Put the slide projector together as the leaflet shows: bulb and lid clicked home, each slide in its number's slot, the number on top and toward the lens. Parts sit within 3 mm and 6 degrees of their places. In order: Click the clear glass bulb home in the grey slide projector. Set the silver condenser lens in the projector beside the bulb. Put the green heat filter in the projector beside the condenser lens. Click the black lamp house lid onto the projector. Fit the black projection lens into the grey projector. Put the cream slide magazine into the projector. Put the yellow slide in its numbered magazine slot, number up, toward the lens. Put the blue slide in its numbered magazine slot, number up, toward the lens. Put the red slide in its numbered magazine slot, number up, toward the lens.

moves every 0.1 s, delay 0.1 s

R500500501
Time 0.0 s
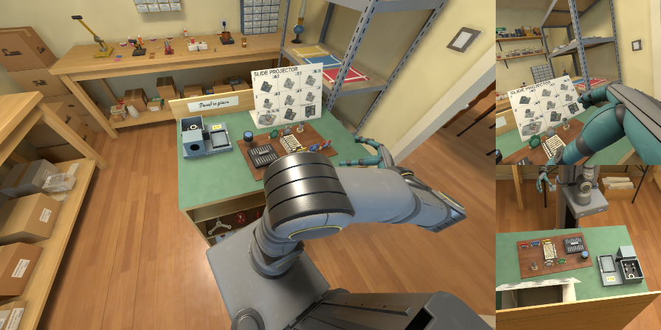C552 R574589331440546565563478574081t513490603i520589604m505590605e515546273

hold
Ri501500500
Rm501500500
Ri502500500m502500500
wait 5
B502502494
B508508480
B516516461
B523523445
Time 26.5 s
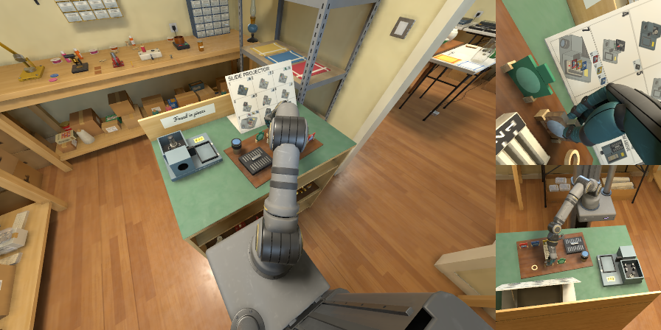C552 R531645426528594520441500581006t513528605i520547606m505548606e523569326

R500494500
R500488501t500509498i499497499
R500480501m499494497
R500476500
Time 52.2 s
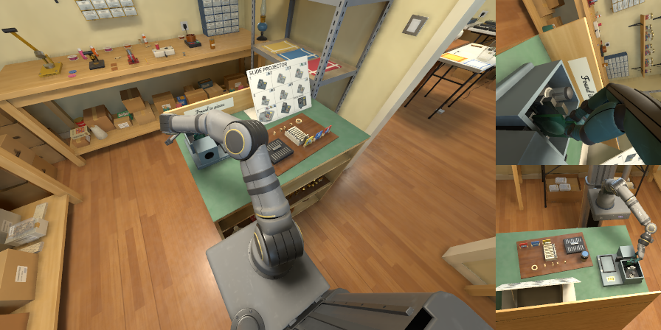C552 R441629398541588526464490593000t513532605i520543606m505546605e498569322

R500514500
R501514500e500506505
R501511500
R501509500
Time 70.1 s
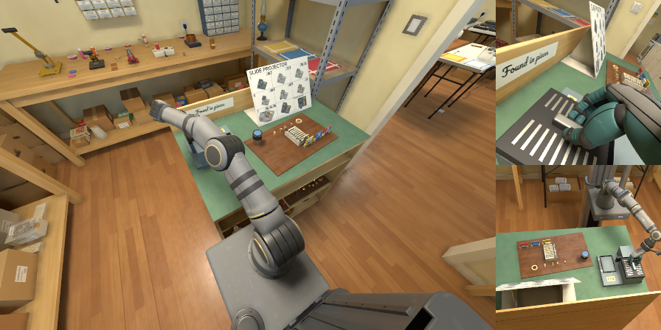C552 R437627406482592534588500547014t513527605i520553605m506553605e484583324

Rt500494500i500505500m500504500
hold
Ri500501500
R501495499
R502487497
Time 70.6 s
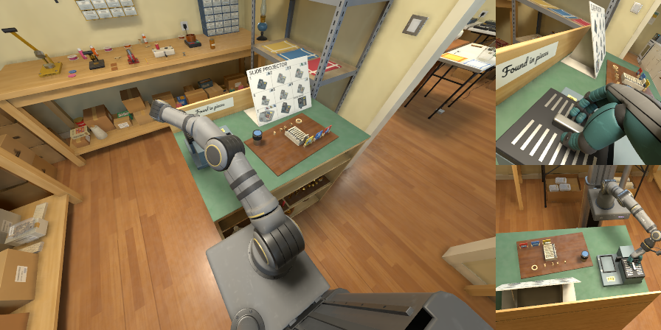C552 R437627406482592534588500547025t513521604i520558605m506558605e484583324

R504476494e508488498
R506467492e509484496
R506463491t500494500i500506500m500506500e509484494
R506465491t500488500i500511500m500512500
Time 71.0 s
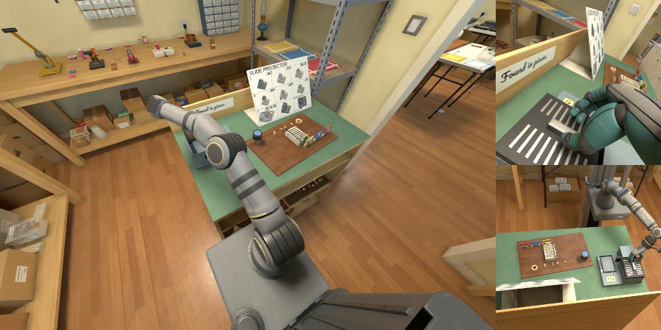C552 R438621404481592534588500547025t513521604i520558605m506558605e485580324

R504473493t500484500i500516500m500516500
R503484496500500500500t500482500i500517500m500518500
hold
hold
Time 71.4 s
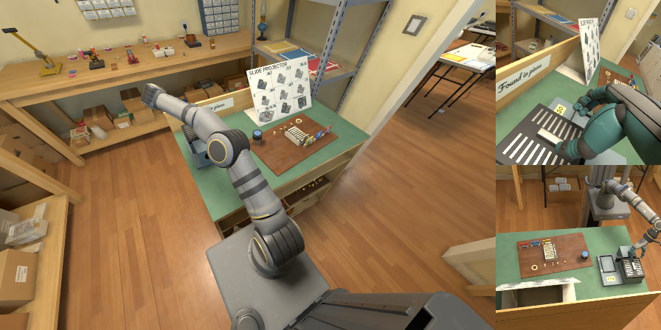C552 R439611401481592534588500547056t513506605i520574605m506574605e487576322

hold
Ri500501500
R500500501
R499502503501497498500
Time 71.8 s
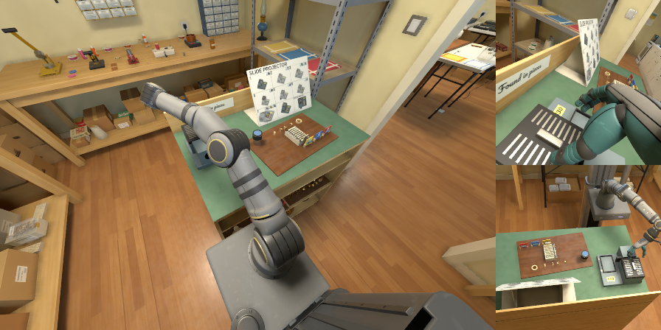C552 R439611401481592534588500547070t513498604i520580605m506581605e487576322

R496506506504491494500
R492512510506483488500
R486518513509474483500e504500502
R479525514510465477500e505501504
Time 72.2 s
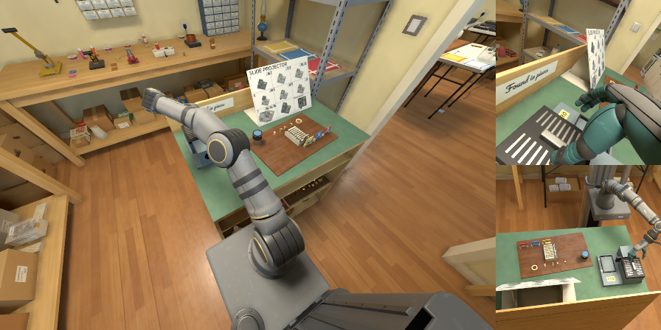C552 R437613404485592536581491557070t513498604i520581605m506581605e487575321

R473533511511456472500e507500505
R468541507510448468500e509499505
R472550503508443469500e515497507
R489554505504445475500e526495510
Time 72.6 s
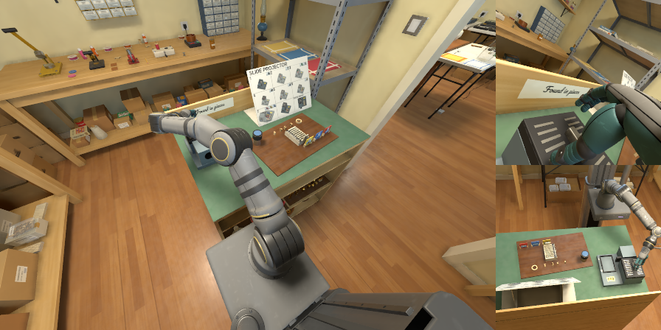C552 R429625407495591542535462585070t513498604i520581605m506581605e489576323

R500500501501499500500
hold
hold
hold
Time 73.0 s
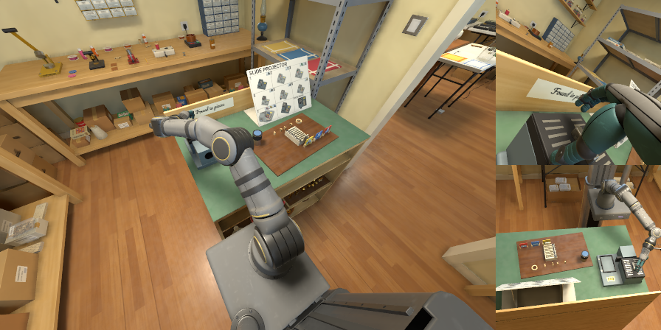C552 R428625407495590543533461586070t513498604i520581605m506581605e489576323

Rt500501500
R500499501t500500501
R500488501t500500501
R502476501499499502500t500499500
R512467500499498504500t500500499
R527469500499497507500
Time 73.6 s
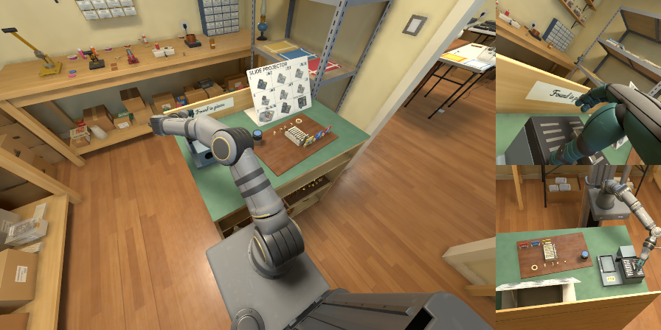C552 R428622408495590543533461586070t513498605i520581605m506581605e490575323

R546481500498496510500
R560495500498495512500
R570506500497494513500e554464475
R573511499497494514500
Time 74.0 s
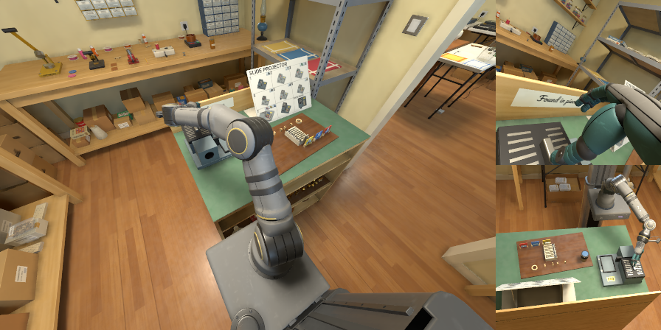C552 R440614408484590541533466588070t513498604i520581605m506581605e502563318

R573512499496493514500
R573512499496493514500
R573512500496494513500
R573512500496494513500
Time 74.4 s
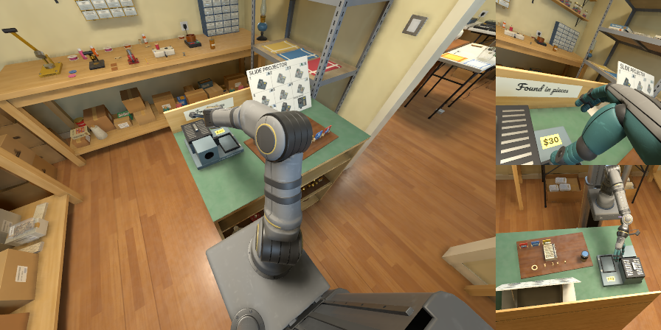C552 R464618407466587536530474592070t513498604i520581605m506581605e517554308

R572513500495494513500
R571515499494493513500
R571514499494494513500
R573511500495494514500
